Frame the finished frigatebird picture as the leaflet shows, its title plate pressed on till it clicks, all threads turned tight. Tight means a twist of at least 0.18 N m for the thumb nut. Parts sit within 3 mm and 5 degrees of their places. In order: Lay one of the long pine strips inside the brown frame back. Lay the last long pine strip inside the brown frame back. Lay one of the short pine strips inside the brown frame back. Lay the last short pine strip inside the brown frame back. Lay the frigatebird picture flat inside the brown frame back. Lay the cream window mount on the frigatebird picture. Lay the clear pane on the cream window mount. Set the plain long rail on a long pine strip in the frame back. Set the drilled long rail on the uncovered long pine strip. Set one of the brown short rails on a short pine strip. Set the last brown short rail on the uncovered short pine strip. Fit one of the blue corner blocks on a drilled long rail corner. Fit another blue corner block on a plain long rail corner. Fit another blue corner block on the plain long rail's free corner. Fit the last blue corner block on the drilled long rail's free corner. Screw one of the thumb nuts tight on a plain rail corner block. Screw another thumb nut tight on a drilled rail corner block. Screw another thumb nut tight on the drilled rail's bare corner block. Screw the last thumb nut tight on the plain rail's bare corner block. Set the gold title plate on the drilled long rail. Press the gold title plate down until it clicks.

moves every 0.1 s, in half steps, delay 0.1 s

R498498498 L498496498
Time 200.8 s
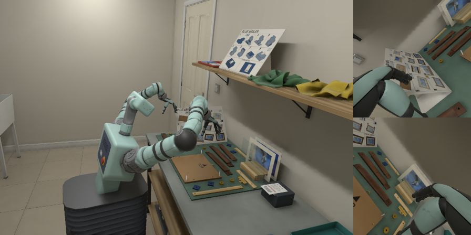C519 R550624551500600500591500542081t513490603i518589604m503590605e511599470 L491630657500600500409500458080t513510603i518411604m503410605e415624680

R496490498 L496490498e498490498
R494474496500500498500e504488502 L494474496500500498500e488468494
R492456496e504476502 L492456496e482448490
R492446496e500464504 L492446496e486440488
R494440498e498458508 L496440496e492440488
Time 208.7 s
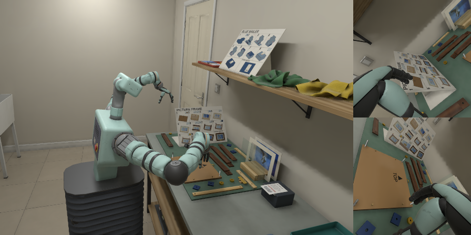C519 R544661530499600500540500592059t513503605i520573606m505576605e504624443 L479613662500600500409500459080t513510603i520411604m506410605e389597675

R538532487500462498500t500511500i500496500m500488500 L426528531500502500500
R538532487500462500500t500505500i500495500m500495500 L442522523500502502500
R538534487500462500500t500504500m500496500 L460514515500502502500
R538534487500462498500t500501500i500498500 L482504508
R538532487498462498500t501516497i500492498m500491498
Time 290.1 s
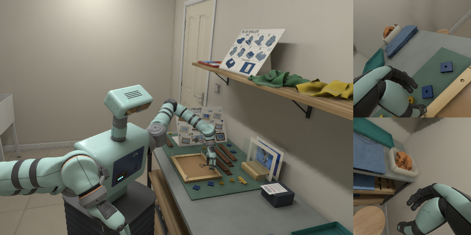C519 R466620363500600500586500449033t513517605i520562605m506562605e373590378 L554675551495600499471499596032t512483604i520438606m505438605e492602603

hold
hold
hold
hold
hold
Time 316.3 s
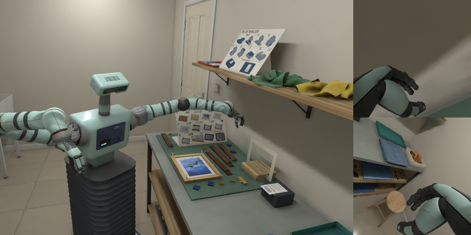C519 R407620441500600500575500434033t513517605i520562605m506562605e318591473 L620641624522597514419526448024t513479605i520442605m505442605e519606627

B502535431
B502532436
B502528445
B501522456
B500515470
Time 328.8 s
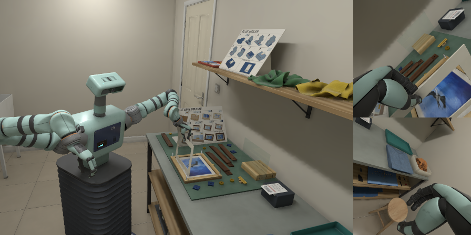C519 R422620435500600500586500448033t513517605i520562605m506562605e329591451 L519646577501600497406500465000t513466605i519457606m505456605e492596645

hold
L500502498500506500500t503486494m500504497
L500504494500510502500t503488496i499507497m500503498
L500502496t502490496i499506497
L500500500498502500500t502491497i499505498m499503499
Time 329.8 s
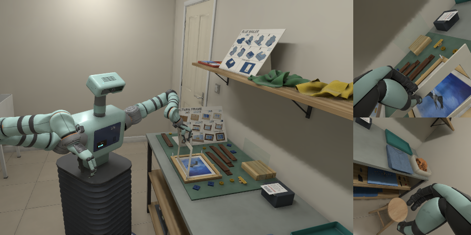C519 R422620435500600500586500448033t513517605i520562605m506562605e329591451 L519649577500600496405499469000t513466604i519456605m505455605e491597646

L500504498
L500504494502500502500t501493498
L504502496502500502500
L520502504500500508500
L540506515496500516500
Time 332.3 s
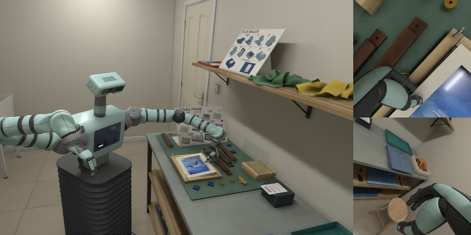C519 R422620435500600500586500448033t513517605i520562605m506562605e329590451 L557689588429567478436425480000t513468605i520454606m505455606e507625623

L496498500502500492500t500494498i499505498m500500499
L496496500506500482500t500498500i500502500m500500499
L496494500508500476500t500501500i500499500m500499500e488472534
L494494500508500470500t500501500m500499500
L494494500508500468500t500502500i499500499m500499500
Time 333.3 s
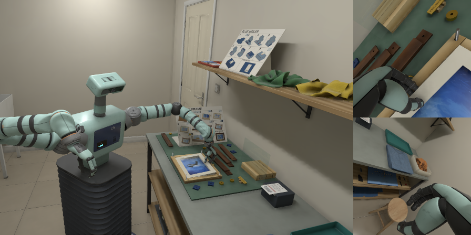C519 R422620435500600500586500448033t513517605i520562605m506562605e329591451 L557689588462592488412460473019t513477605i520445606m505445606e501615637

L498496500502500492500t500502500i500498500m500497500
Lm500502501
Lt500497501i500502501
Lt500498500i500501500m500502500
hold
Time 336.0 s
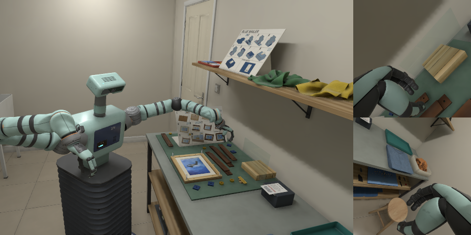C519 R422620435500600500586500448033t513517605i520562605m506562605e329591451 L591647591511599504406512469023t513478604i520443605m505443605e504606628

L548458507506500478500
L526476504504500486500
hold
L498496502
hold
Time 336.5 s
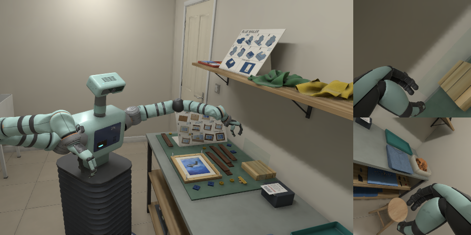C519 R422620435500600500586500448033t513517605i520562605m506562605e329591451 L600640592525597508408526470023t513478604i520443605m505443605e505606624

hold
hold
B504500500
B514499501
B528498501
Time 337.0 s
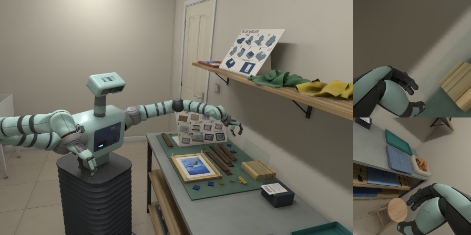C519 R423619435500600500586499448033t513517605i520562605m506562605e331591449 L601639592525596507408526470023t513478604i520443605m505443605e507606623

B541497501
B549496502
B551496502
B548497501
B539497501
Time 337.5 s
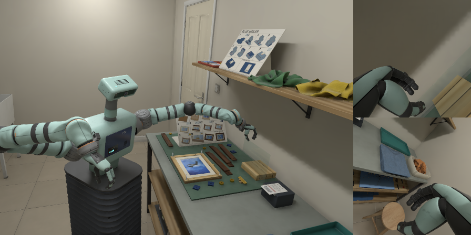C519 R447621418499600501586501449033t513517605i520562605m506562605e352591433 L623641576524597508408526469023t513478604i520443605m505443605e527606608

B525498501
B510499501
hold
hold
hold
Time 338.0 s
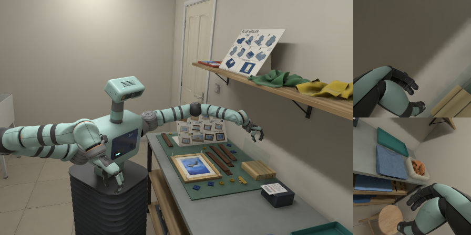C519 R449619416500600500586499449033t513517605i520562605m506562605e356590431 L626639575525596508409526469023t513478604i520443605m505443605e531606606

hold
hold
hold
hold
hold
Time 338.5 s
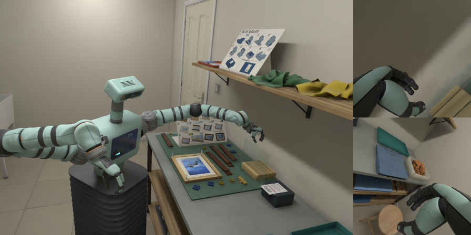C519 R451620415500600500586500449033t513517605i520562605m506562605e357591430 L627641573525597508409526469023t513478604i520443605m505443605e532606605

hold
L498514500
L500532498
L500536498
L498532500
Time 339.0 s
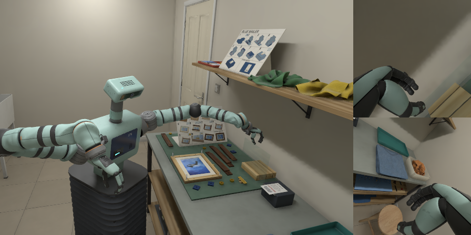C519 R451620415500600500586500449033t513517605i520562605m506562605e357591430 L627646573525597508409526469023t513478604i520443605m505443605e532608605

L496528502
L496524502
L498514502
hold
hold
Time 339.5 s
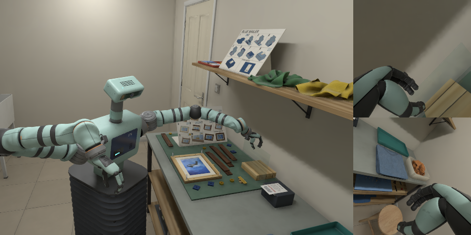C519 R451620415500600500586500449033t513517605i520562605m506562605e357591430 L627652574525597508409526469023t513478604i520443605m505443605e532611605

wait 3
Lt500496501i500504501m500505500
hold
Li500505500m500505500
Lt500495500i500507500m500506500
Lt500494500i500507500m500505500
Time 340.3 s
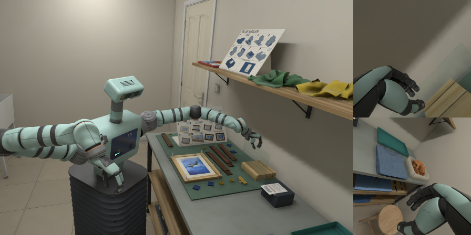C519 R451620415500600500586500449033t513517605i520562605m506562605e357591430 L627652574525597508409526469013t513474605i520448606m505448606e532611605

Lt500494500i500506500m500506500
Lt500494500i500507500m500506500
Lt500494499i500506499m500506499
Lt500494499
Lt500494498i499505498
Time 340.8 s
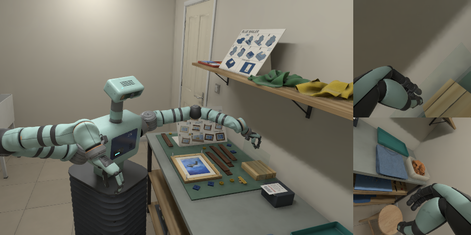C519 R451620415500600500586500449033t513517605i520562605m506562605e357591430 L627652574525597508409526469000t513469605i520456606m505456605e532611605

Lt501486495i499505498m500503498
Lt502480492i498507497m499505497
hold
L498488502t502482493
L498470502
L498454502
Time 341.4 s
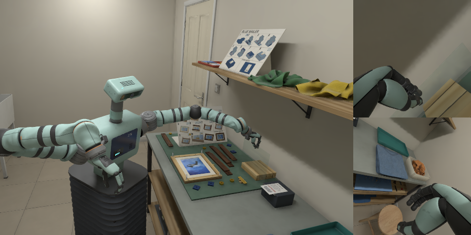C519 R451620415500600500586500449033t513517605i520562605m506562605e357591430 L627649574524597508408526469000t513468605i520458606m504458604e532610605

L496446500
L496448500
L498456500
L498470502t503482492i499504498
hold
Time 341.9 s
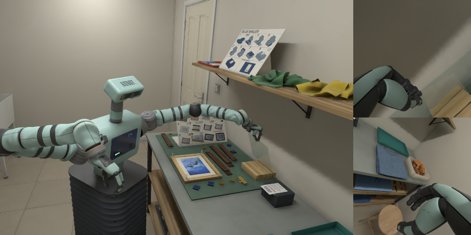C519 R451620415500600500586500449033t513517605i520562605m506562605e357591430 L627638574525597508408526469000t512468605i519460605m504457605e532606604

hold
L498496500
hold
hold
hold
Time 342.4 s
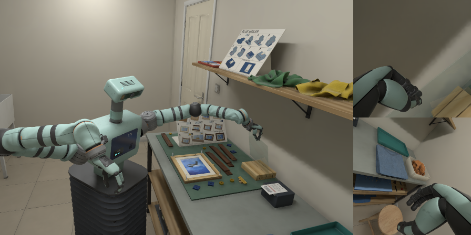C519 R451620415500600500586500449033t513517605i520562605m506562605e357591430 L627638573525597508409526469000t512468604i519460605m504456605e532606604

L470496494500500502500
L442496483498500506500
L418496481498500508500e481480538
L404496481498500510500e477478542
L398496481496500510500e477480540
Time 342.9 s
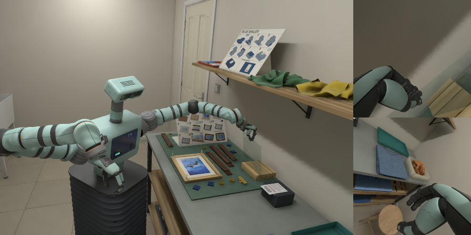C519 R451620415500600500586500449033t513517605i520562605m506562605e357591430 L611638569520598507407521469000t512468604i519460605m504456605e527602613

L398496479496500510500
L398496479498500512500
L398496481498500512500
L396496480496500512500
L396496480496500512500
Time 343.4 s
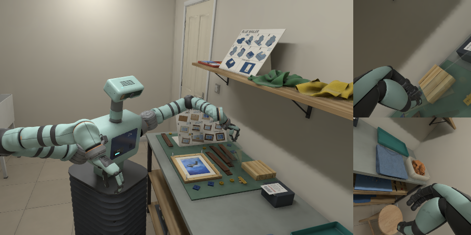C519 R451620415500600500586500449033t513517605i520562605m506562605e357590430 L584638564512599504406513469000t512468604i519459605m504456605e522598622

L398496481498502512500
L398496481498502512500
L398496481496500512500
L402496481496500510500
L420496483498500510500
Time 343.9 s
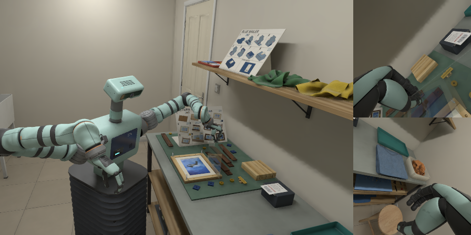C519 R451620415500600500586500449033t513517605i520562605m506562605e357590429 L557638558504600500405504469000t512468604i519459605m504456605e518595625

L442498489
L468498496
L488496500t505482493i499503498m500506497
L496496500
L498496500500500502500
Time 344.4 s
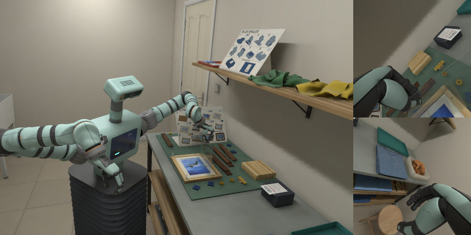C519 R451620415500600500586500449033t513517605i520562605m506562605e357591429 L549638556501600500405501469000t512468604i519459605m504456605e518593624

hold
hold
hold
B492501500
B477502499
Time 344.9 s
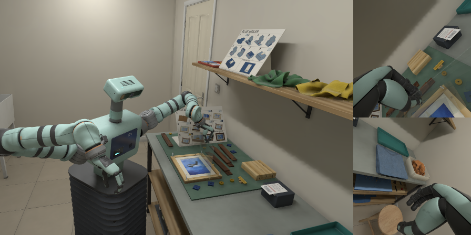C519 R450621415500600500586500449033t513517605i520562605m506562605e356590430 L549638556500600501405500469000t512468604i519459605m505456605e517593624

L492494508 B462503498
B452504498
B447505498
B448505498
B455504499
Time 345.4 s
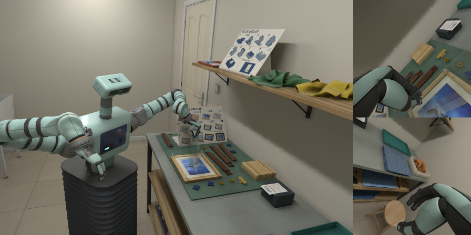C519 R427619432501600499586499448033t513517605i520562605m506562605e335590447 L526637573501600500405501470000t513467604i519459605m505457605e498593639

B467502499
B483501499
hold
hold
hold
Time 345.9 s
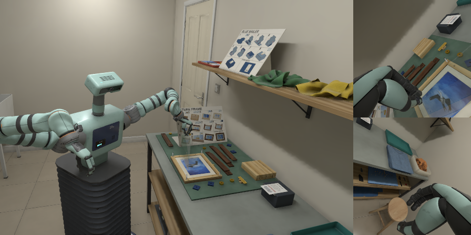C519 R421620436500600500586500448033t513517605i520562605m506562605e328591451 L521638576500600500405500470000t513467604i519459605m505456605e491593644

hold
hold
hold
hold
hold
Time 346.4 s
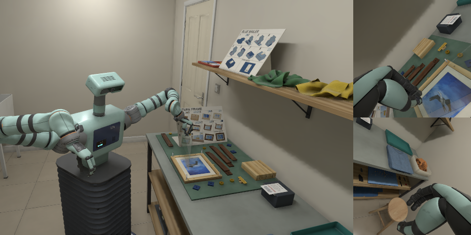C519 R421620437500600500586500448033t513517605i520562605m506562605e328590452 L520638577500600500405500470000t513467604i519459605m505456605e491593644

hold
Lt504481492i499504498
L492502504500494502500
L488508504498488502500
L488516504498484504500
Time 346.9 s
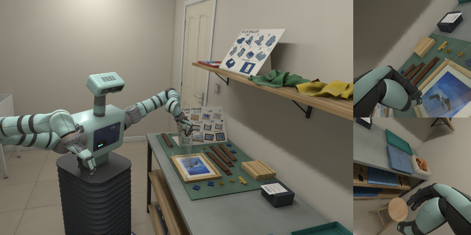C519 R421620436500600500586500448033t513517605i520562605m506562605e328590452 L520640577499600500406499466000t513467604i520459605m505456605e492593644

L488522502498484504500
L492528500500490504500
L496528502
L496516502
hold
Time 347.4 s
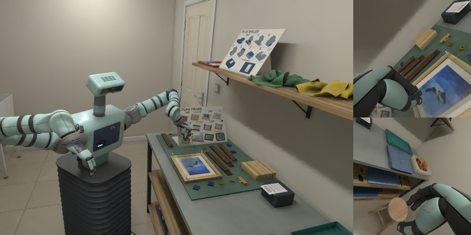C519 R421620436500600500586500448033t513517605i520562605m506562605e328590452 L518647577496600499409496459000t513467604i520459605m505456605e493594642

L498496502
hold
Lt503482493i499503498
L498498502498500502500t503484493i499503498m500505497
L498500504498500504500t503485494i499502499
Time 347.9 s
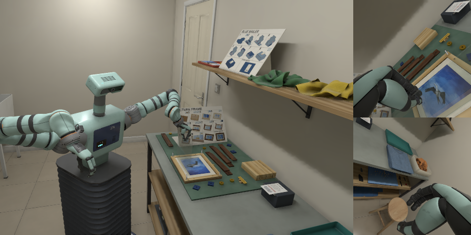C519 R421620436500600500586500448033t513517605i520562605m506562605e328590452 L518647577496600499409496459000t512467604i520459605m505456605e493595642

L498504504m500504498
L498506502
L498502504t503486495i500501499
L498498506
L498498502502500500500m500504498
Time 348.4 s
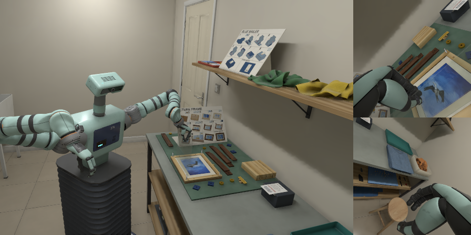C519 R421620436500600500586500448033t513517605i520562605m506562605e328590452 L518648577495600498409494459000t513467604i519458605m505456605e493595643

L500500498504500500500
L500502494504500502500
L500502494
L500500494502500500500
L504500496502500502500
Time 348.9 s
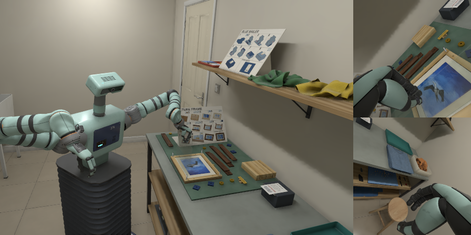C519 R421620436500600500586500448033t513517605i520562605m506562605e328590452 L519649576494600501409495459000t513467604i520458605m505456605e495595640

L522502506498500508500
L542506515494502514500
L554510521492504518500
L560514523490504520500
L560522523490502522500
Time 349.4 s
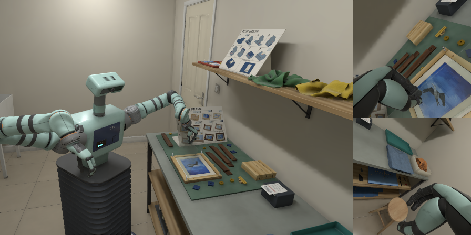C519 R421620436500600500586500448033t513517605i520562605m506562605e328590452 L530652579479598497410480461000t513467604i520458605m505456605e494599643

L558526521490502522500
L556530519490504520500
L552536519490504520500
L548540519490502520500
L546544517490502520500
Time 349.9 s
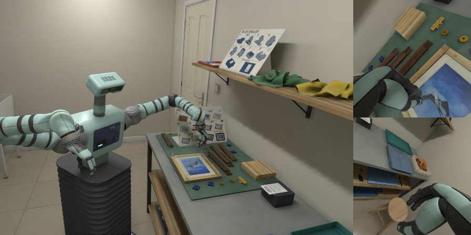C519 R421620436500600500586500448033t513517605i520562605m506562605e328590452 L544661584459590488416457466000t513467604i520456606m505456605e497604641

L542550515490504520500
L536554513490504520500t503487495i499505498m500503499
L532556512490502520500
L528560510490502520500
L522562508490504520500
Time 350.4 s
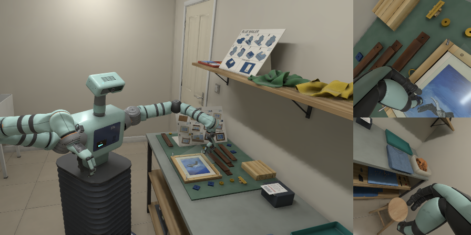C519 R421620436500600500586500448033t513517605i520562605m506562605e328590452 L554676587440578481427438473000t513469605i521455606m506457605e503614633

L516562506490504520500
L510556504492502516500
L506546502494502512500
L502526502496502508500
L498506500i498507497m500501499
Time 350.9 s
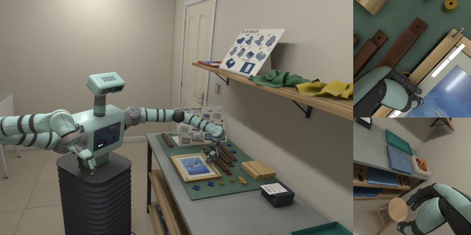C519 R422620436500600500586500448033t513517605i520562605m506562605e328590452 L557689588428566477437425480001t514470605i521454607m506457605e506626622

hold
hold
L496498498502500490500t501488496i498506498
L496496498506500482500t500496499i499502500m500501500
L496494500508500474500t500501500i500499500m500499500
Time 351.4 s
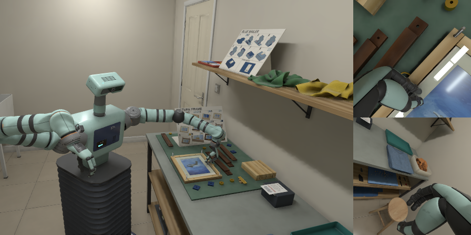C519 R421620436500600500586500448033t513517605i520562605m506562605e328590452 L557690588433571479433429478003t513470605i521453607m506457605e506624625

L494494500508500470500i500499500m500499500
L494494500508500468500t500501500i500499501m500498500
L494494498508500468500t501501500i499498500m500497500
L494494498508500470500t500504499i500494499m500494499
L494492500508500472500t500511499i499485498m500488499
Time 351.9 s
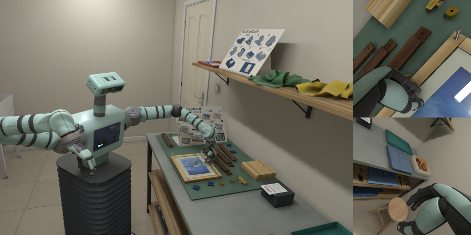C519 R421620436500600500586500448033t513517605i520562605m506562605e328590452 L557689588455588486416453473010t513473605i521449607m506452606e502618635

L496494500506500476500t500514499i499484497m499486499
L498496500506500484500t499510499i499491498m499487499
L498498500504500492500t499501500
Lt500496500m499496499
Li500501501m500503501
